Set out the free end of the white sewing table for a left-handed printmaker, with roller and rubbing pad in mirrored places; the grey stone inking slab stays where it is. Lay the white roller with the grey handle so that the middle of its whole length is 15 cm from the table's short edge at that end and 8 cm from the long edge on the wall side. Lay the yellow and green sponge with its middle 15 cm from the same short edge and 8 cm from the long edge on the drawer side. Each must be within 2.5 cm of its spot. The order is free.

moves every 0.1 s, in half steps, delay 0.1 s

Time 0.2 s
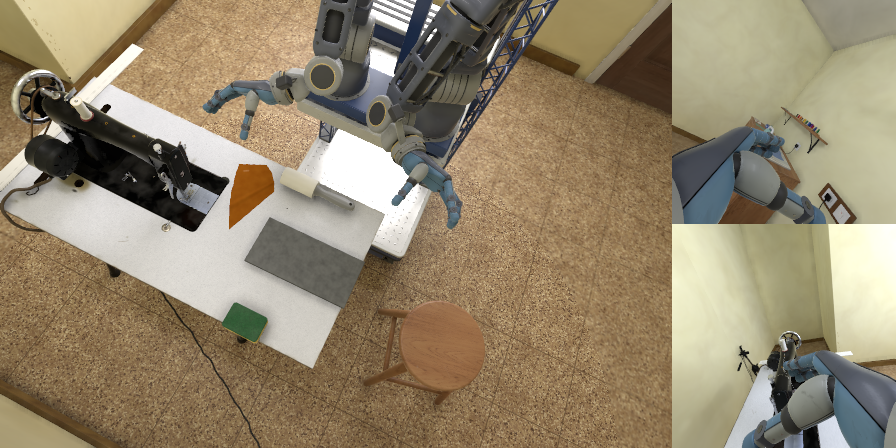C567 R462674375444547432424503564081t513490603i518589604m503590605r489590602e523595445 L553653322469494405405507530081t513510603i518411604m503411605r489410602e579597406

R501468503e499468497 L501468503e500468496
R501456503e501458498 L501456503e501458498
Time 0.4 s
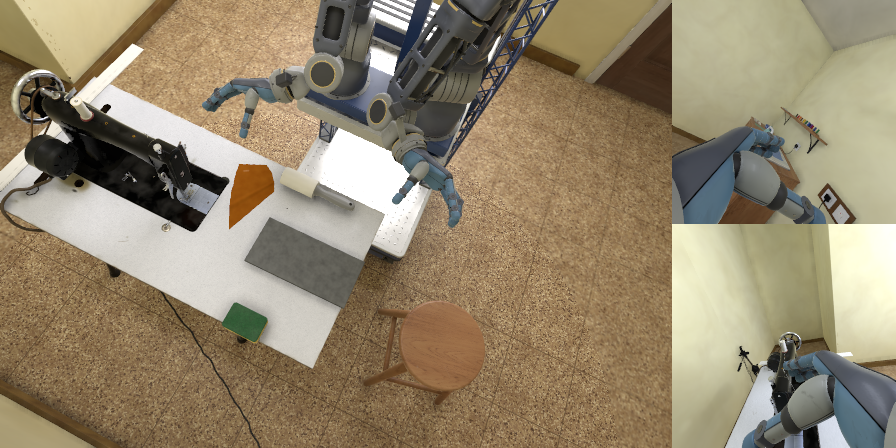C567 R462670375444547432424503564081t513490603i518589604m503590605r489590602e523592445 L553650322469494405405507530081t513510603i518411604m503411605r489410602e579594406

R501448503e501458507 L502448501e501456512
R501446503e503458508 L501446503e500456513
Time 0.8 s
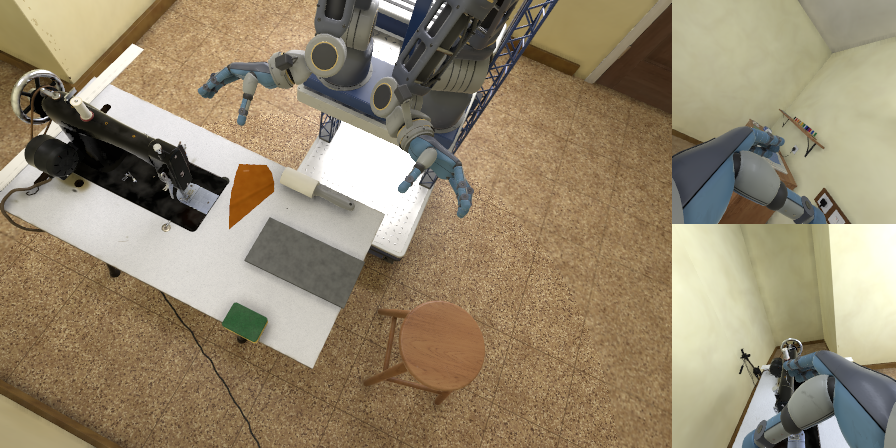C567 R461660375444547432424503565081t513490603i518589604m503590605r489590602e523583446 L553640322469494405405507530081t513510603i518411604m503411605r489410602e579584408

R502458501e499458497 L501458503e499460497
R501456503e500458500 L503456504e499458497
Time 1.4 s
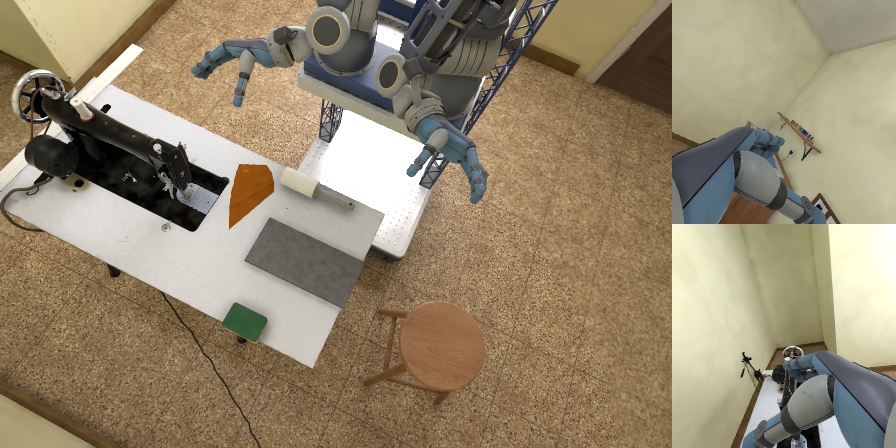C567 R462647375444547431423503564081t513490603i518589604m503590605r489590602e523569446 L553626322469494405405507530081t513510603i518411604m503411605r489410602e579571408

R501478503e497468487 L501478503e498470481
hold
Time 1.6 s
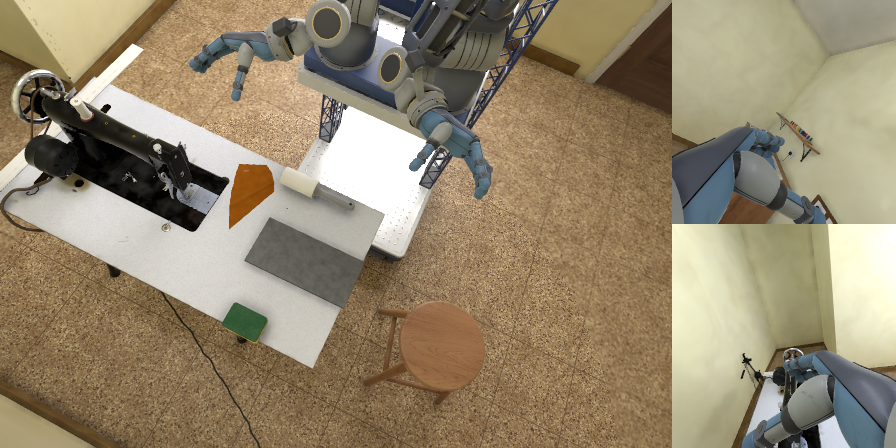C567 R462644375444547431424503564081t513490603i518589604m503590605r489590602e523565445 L553624322469494405405507530081t513510603i518411604m503411605r489410602e579567406

hold
hold
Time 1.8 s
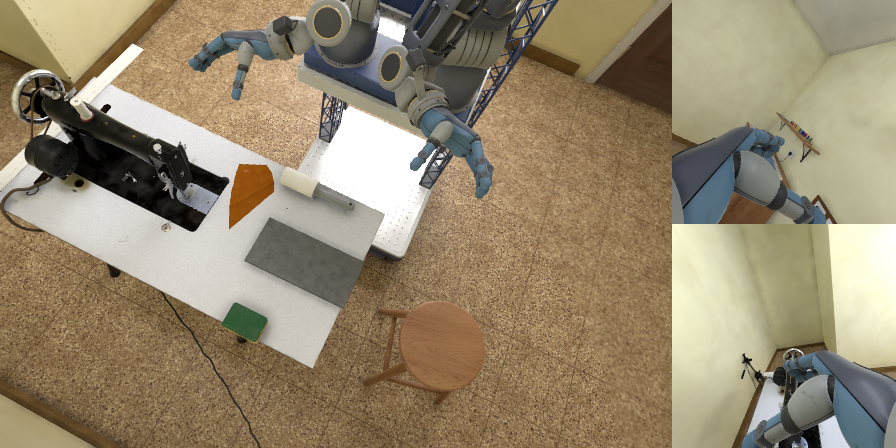C567 R462644375444547432424503564081t513490603i518589604m503590605r489590602e523565444 L553624322469494405405507530081t513510603i518411604m503411605r489410602e579567405

hold
hold
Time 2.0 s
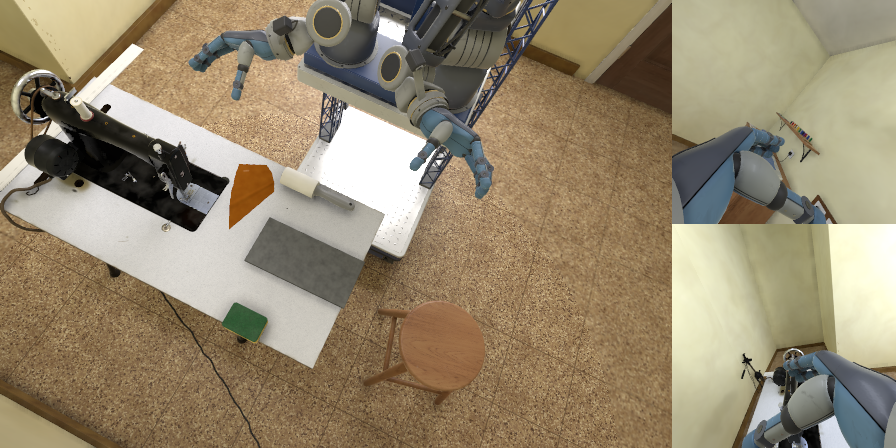C567 R462644375444547432424503564081t513490603i518589604m503590605r489590602e523565445 L553624322469494405405507530081t513510603i518411604m503411605r489410602e579567406

R498508486502496501500 L499510497503502499500t500496501i500505501m500505500r500505500
R498520465504490502500 L493522492506504496500
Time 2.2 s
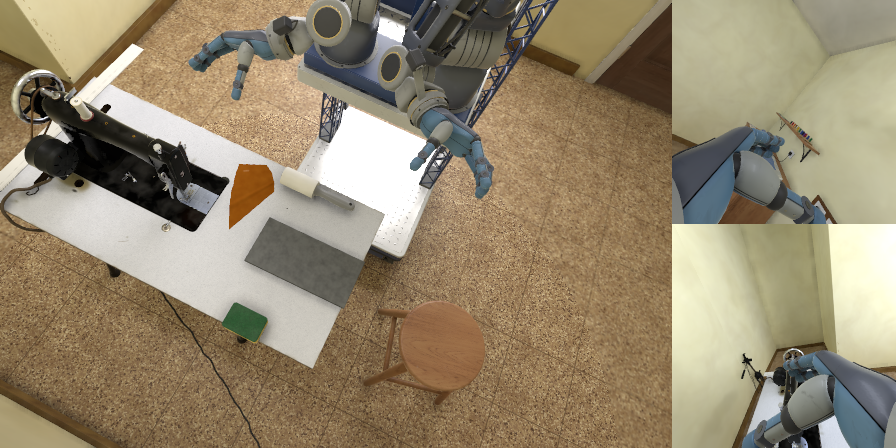C567 R462645373445547431423503563081t513490603i518589604m503590605r489590602e522565443 L552625321469495405405507531081t513509604i518413605m503412605r489411602e579567405

R497532445505484503500 L486538488510508494500t500496501i500506501m500505500r500505500
R498540429506480505500 L480550487513510493500t500495500i500504500m500505500r500505500
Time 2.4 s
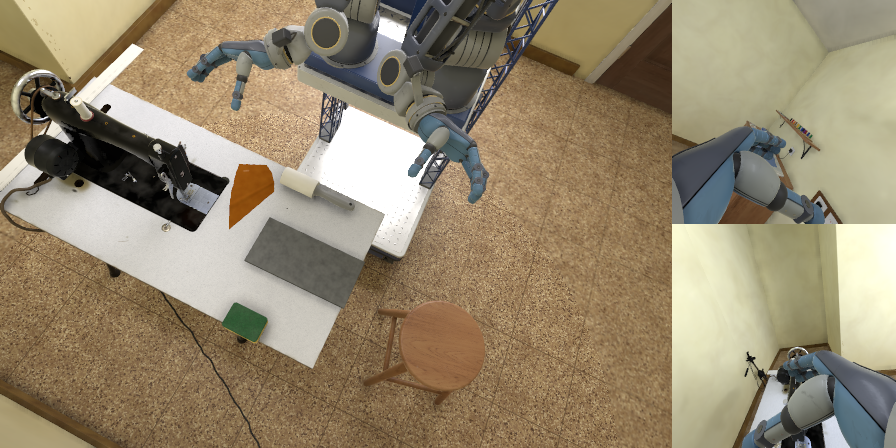C567 R461648367448548429419501559081t513490603i518589604m503590605r489590602e520566436 L551629320466499406406508534078t513506604i518417605m503415605r490415602e579568401

R499548419510476507500 L475560487516512490500t500490502i500505501m500502500
R500552412511472505500 L472566488517514489500t500497500i500501500m500503500
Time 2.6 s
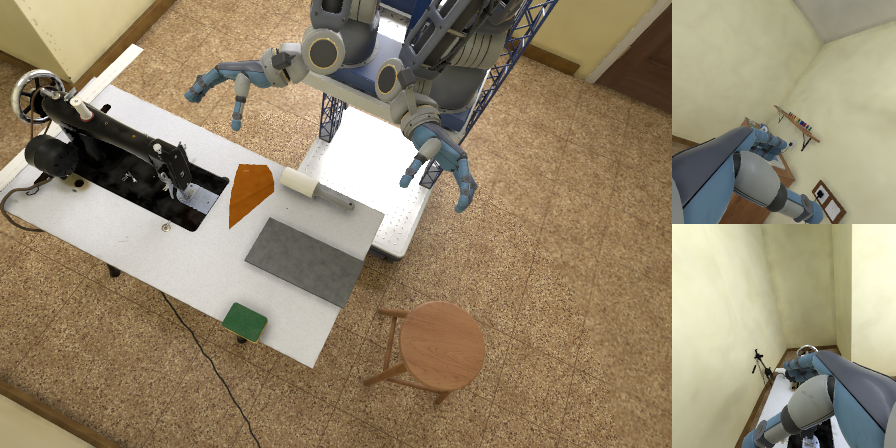C567 R461654358453550427415496552081t513490603i518589604m503590605r489590602e518569427 L548636318462506407408509538071t513502605i518420606m503418605r490418602e578570394

R498556411511470505500 L468572493517514489500t500488501i500507501m500504500
R496558411510470507500 L463574497518516487500t500503499i500498499m500501500
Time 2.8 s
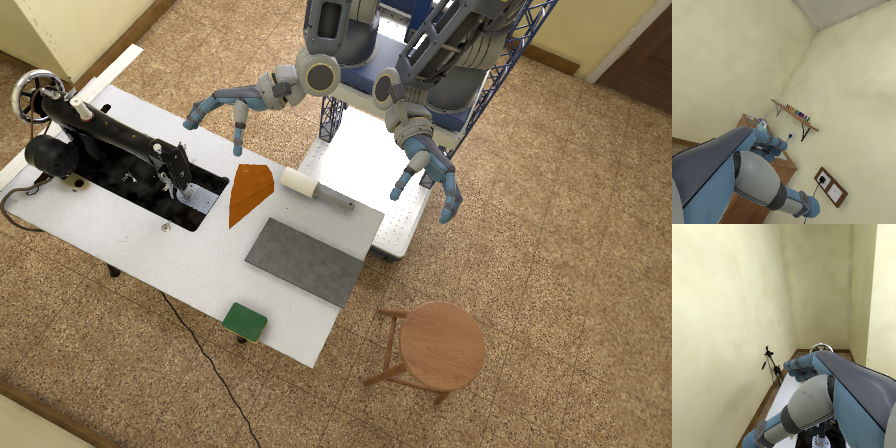C567 R461660348461552424410493542081t513490603i518589604m503590605r489590602e515573417 L544644317458513410410510543065t513498605i518422606m503420605r490419602e577573387

R498560411510470507500 L462576501518518487500t500491500i500505500m500504500
R500562412512470506500 L461578505516518486500t500506499i500496499m500499500
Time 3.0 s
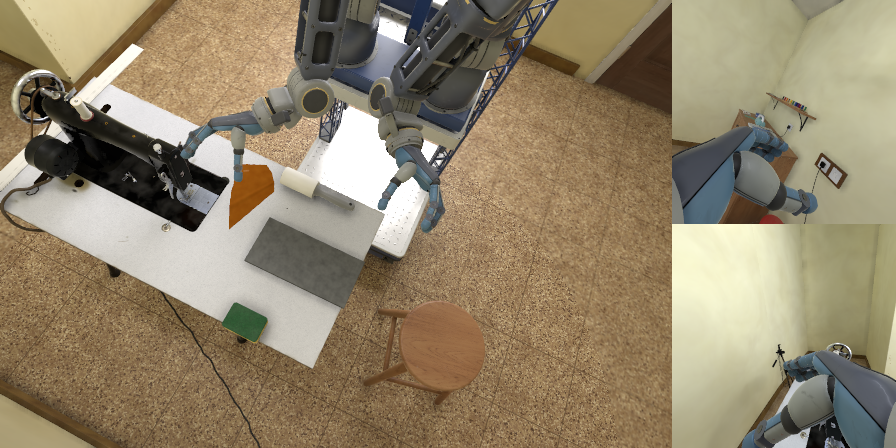C567 R461667338467554422406489532081t513490603i518589604m503590605r489590602e512578408 L540652317453522414414512550063t513497605i518422606m503421605r490419602e575576381

R499564414512468506500 L461580511517520484500e481542436
R499564414512466506500 L458580517516520481500e479544440
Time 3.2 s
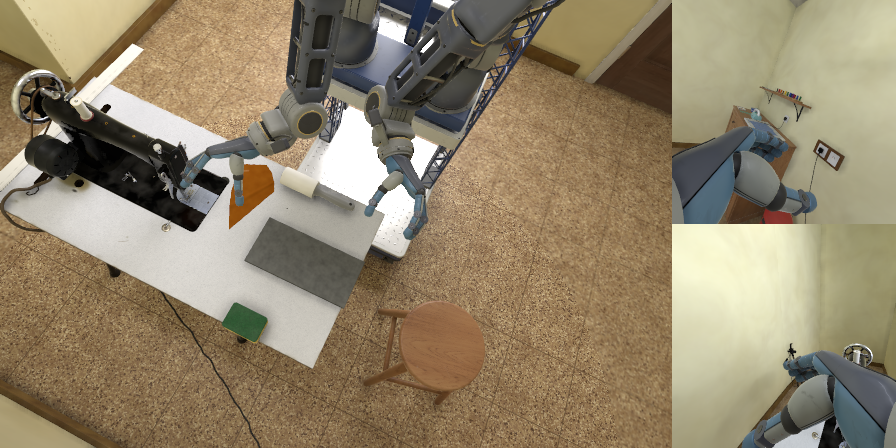C567 R461674329475557422403485520081t513490603i518589604m503590605r489590602e509583400 L535662318449530419419513557066t513499605i518421605m503420605r490419602e573581374

R500566417512466508500 L457582523516522481500i500499500
R501566420512466508500 L454584528516524481500
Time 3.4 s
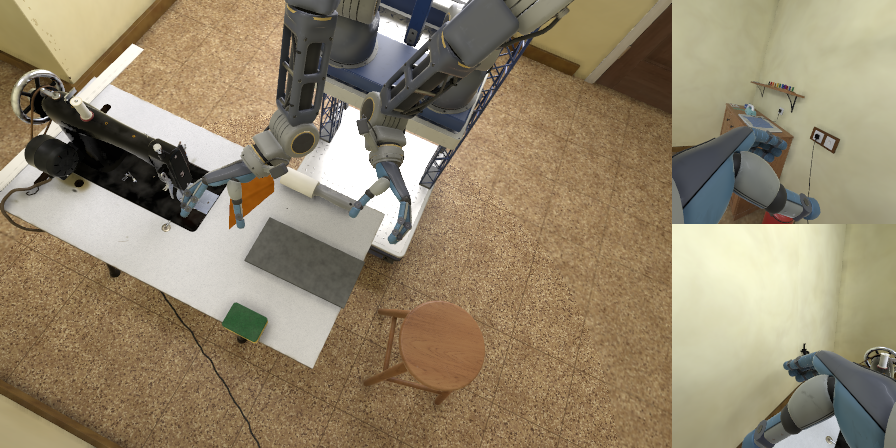C567 R461682319483560422402482507081t513490603i518589604m503590605r489590602e505590393 L530671320445538426424515564069t513501605i518419605m503420605r490419602e570586368

R503566423512466506500 L455584535516526481500
R503566428514464507500 L455582540515526479500
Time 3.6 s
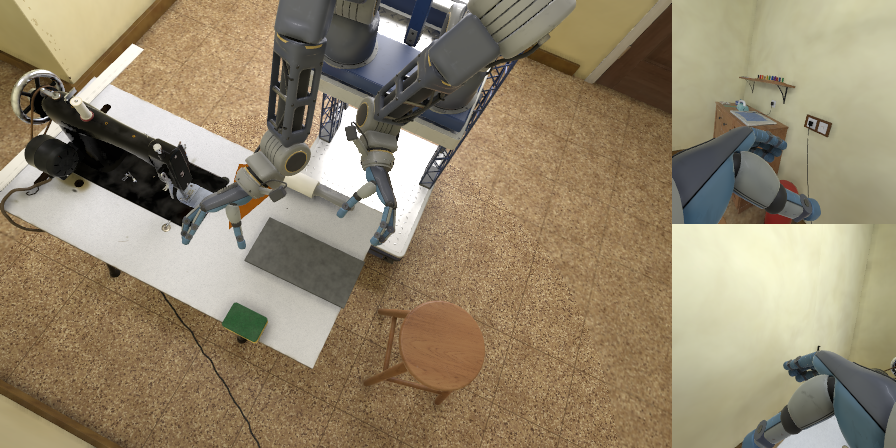C567 R461689311492564423402479494081t513490603i518589604m503590605r489590602e502596388 L525680324441546433432516571070t513502605i518419605m503420605r490419602e565592363

R502568434513464509500 L459580544514528478500
R502566438512464508500 L459578549513528480500
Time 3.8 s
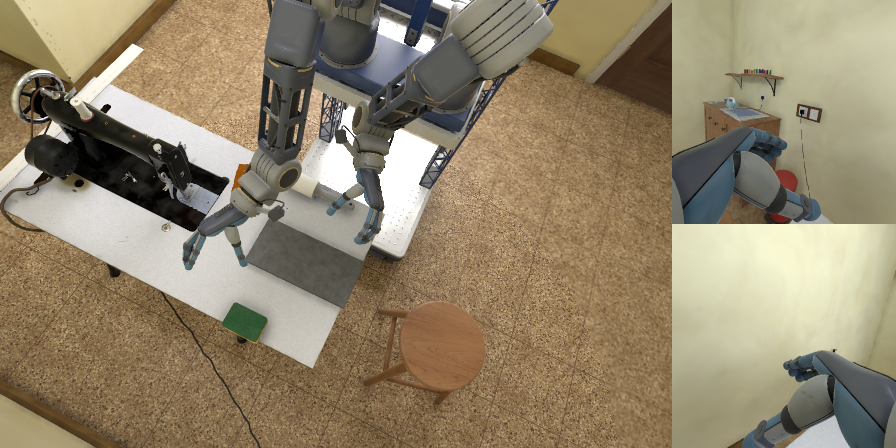C567 R462697303499568426405477479081t513490603i518589604m503590605r489590602e499603383 L520690329439554442441518579070t513502605i518420605m503420605r490419602e561597359

R504564444512464506500 L461576554511528479500e456554471
R504562448514466507500 L464572558511530479500
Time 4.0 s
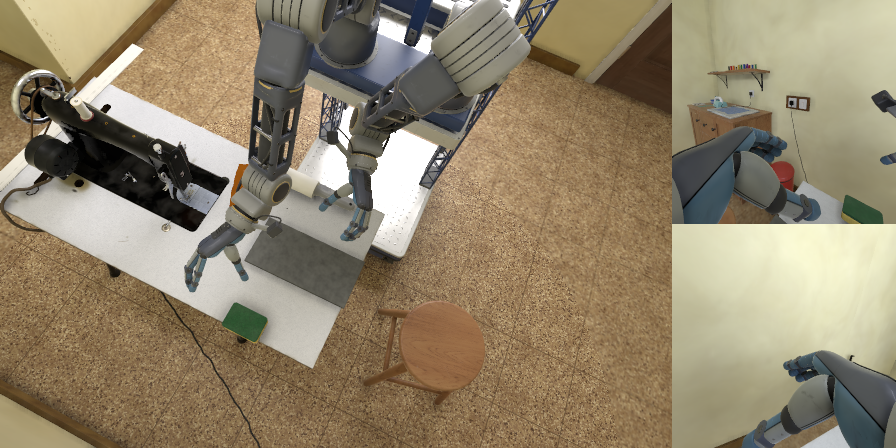C567 R462705297507571430409476466081t513490603i518589604m503590605r489590602e495610380 L516698335438562451451519585070t513502605i518420605m503420605r490419602e556603356

R508560454513466509500 L467570560511530479500
R507558461512466508500 L470568563508530479500
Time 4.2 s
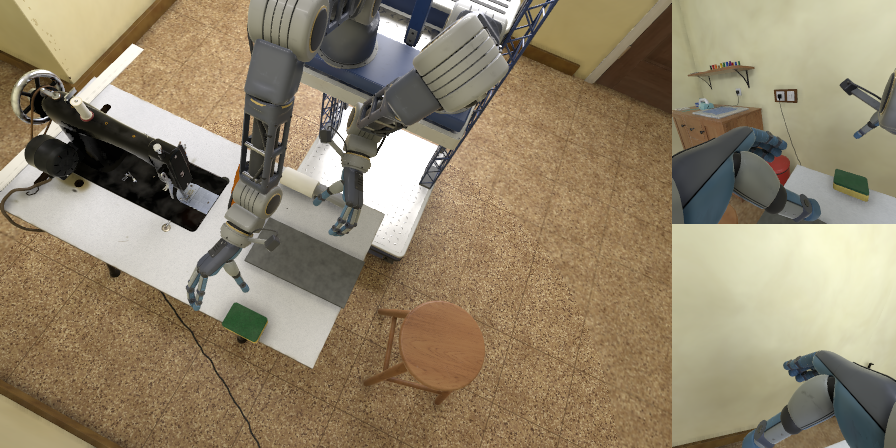C567 R463712292513575435415475453081t513490603i518589604m503590605r489590602e492617377 L512706341439568460463519591070t513502605i518420605m503420605r490419602e551608355

R507558468512466506500 L473564567506532479500
R507556472514466507500 L474560568506532479500
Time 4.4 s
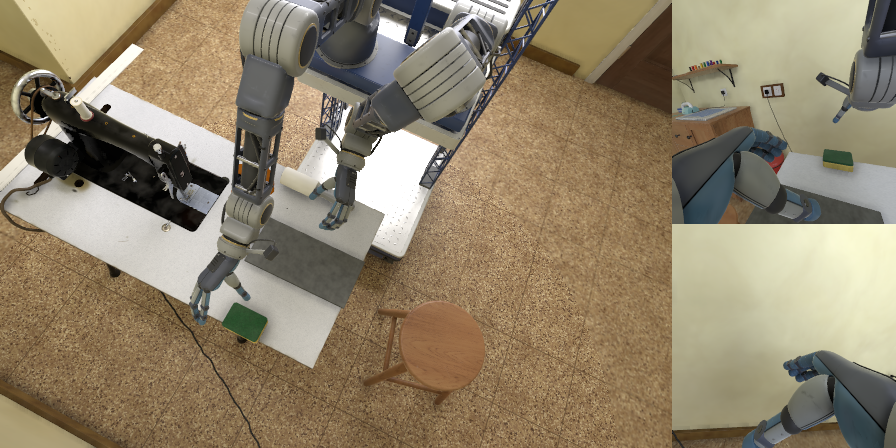C567 R464719288519579441422476442081t513490603i518589604m503590605r489590602e488623376 L509714348440574469475519595070t513502605i518420605m503420605r490419602e545614355

R511554479512466506500 L478558570506532480500
R510552485512466506500 L482556570506532480500
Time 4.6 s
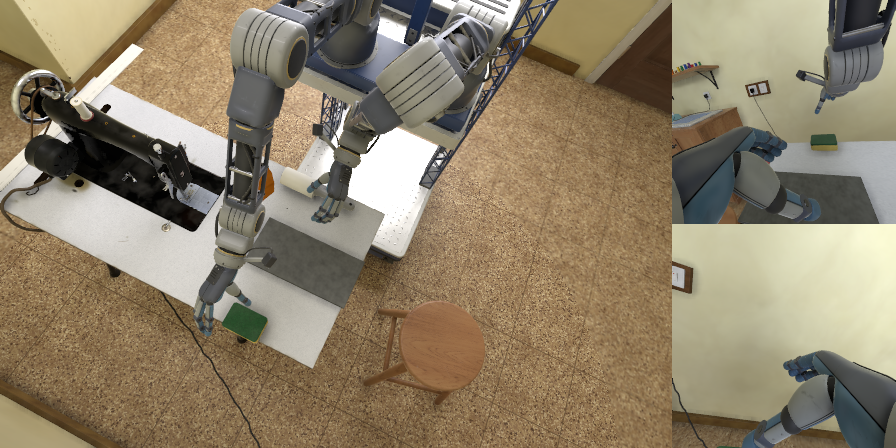C567 R465725286524582448431477431081t513490603i518589604m503590605r489590602e484629376 L507720356443579478488519597070t513502605i518420605m503420605r490419602e539619355

R509550491512466506500 L486552571506532480500
R511546497512466508500 L488550572505534482500
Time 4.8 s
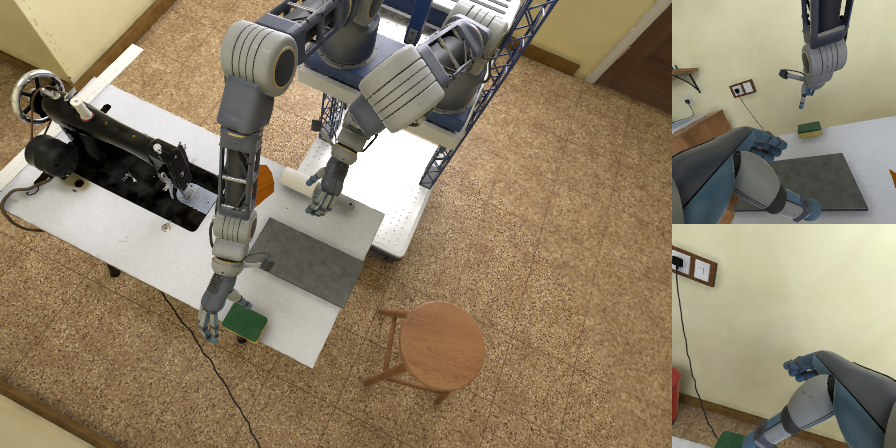C567 R466731285528585456441479422081t513490603i518589604m503590605r489590602e479635377 L505726364447583486501517599070t513502605i518420605m503420605r490419602e534623357

R512544504512470508500 L490548571503534481500e459540515
R512542508511474505500e463550515 L494544569500534482500e459540519
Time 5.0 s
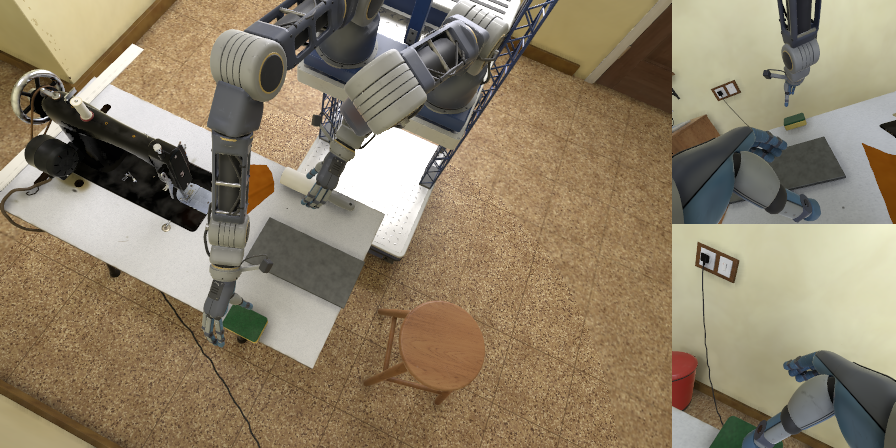C567 R468736285530588463451481415081t513490603i518589604m503590605r489590602e475640379 L504732371451587493515516598070t513502605i518420605m503420605r490419602e529628359

R512538513505484503500 L495540567501532485500e463538519
R511534517 L498536562501530485500e466530523
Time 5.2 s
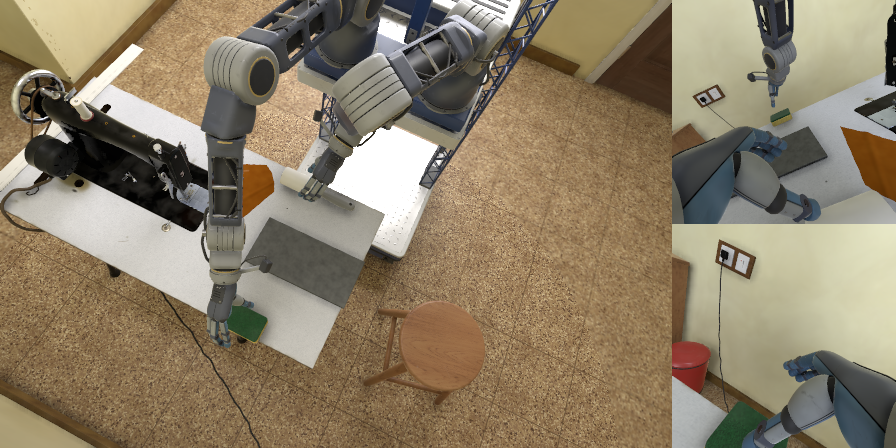C567 R468741286532589467457483411081t513490603i518589604m503590605r489590602e472645380 L504737379456590499527514595070t513502605i518420605m503420605r490419602e525632361

R514526516 L501526550500524487500
R510520516 L502518539500518491500
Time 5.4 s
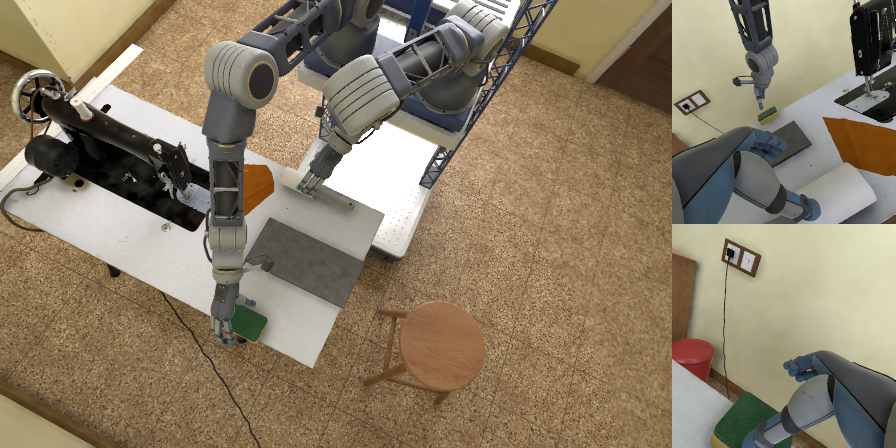C567 R470744288532589467457483411081t513490603i518589604m503590605r489590602e473646379 L504740384461592503537513592070t513502605i518420605m503420605r490419602e522634364

L502510523500510496500
hold
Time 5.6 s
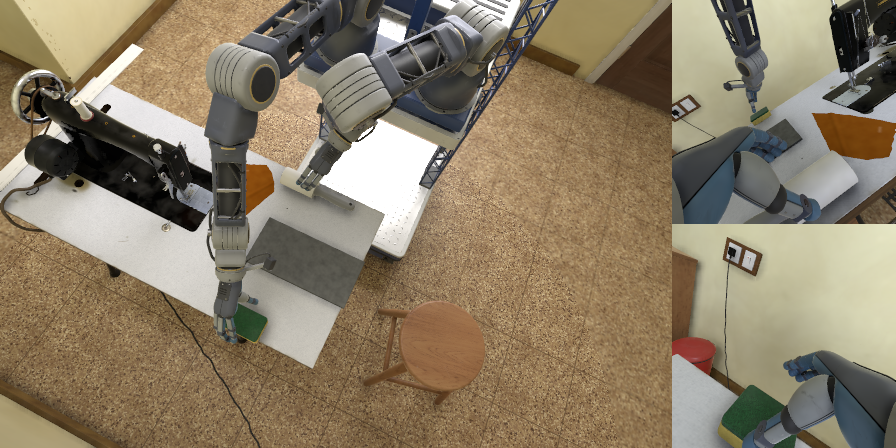C567 R470745289532589467457483411081t513490603i518589604m503590605r489590602e473646379 L504742387463593505541512590070t513502605i518420605m503420605r490419602e520636365

R501498503
hold
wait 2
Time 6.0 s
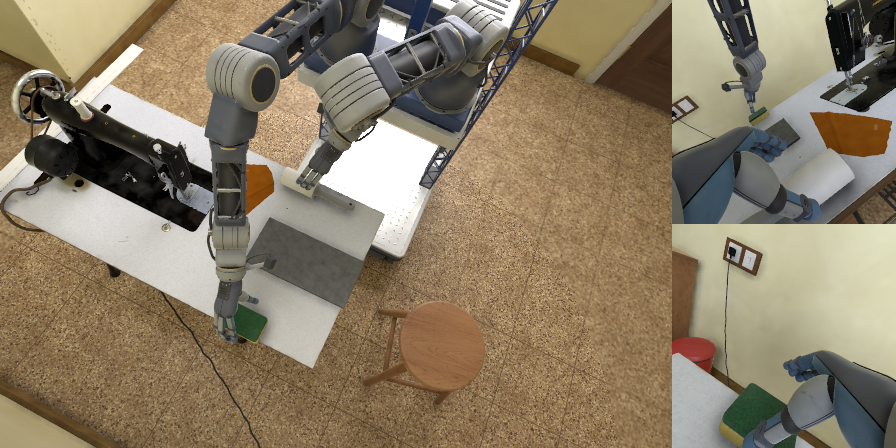C567 R470745289532589467457483411081t513490603i518589604m503590605r489590602e473646379 L504742387463593505541512590070t513502605i518420605m503420605r490419602e520636365

R502496501
R504496502 L501496503
hold
